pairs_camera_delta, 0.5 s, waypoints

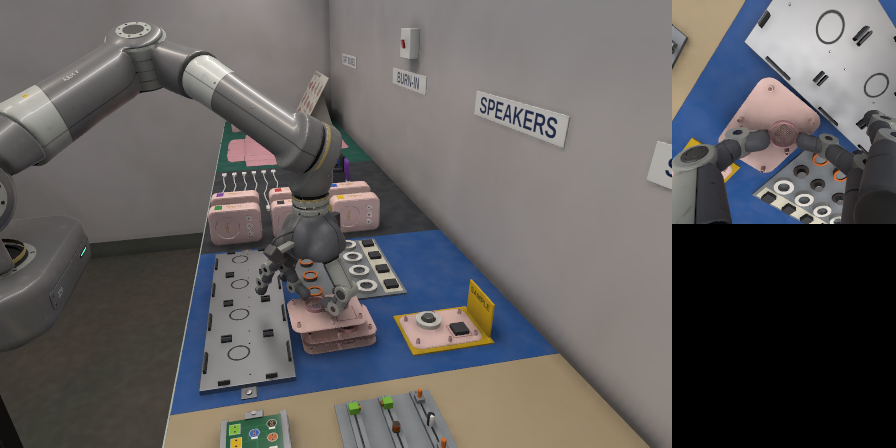R -36 138 781, 2 91 42, -77 -25 59, 31, tips 0 -29 157, 30 109 169, 0 25 159, -30 109 169. Base. Camera 1307, -2 -91 -41

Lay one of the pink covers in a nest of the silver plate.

position x=-103 y=+26 z=-50 rotation rx=+1.3 ry=+0.5 rz=+1.9 grip=-15 thumb thumb_x=+0 thumb_y=+3 thumb_z=-1 index index_x=+0 index_y=-11 index_z=+6 middle middle_x=+0 middle_y=-5 middle_z=-1 ring ring_x=+0 ring_y=-11 ring_z=+6 | base forward=+0 left=+0 turn_left=+0.0
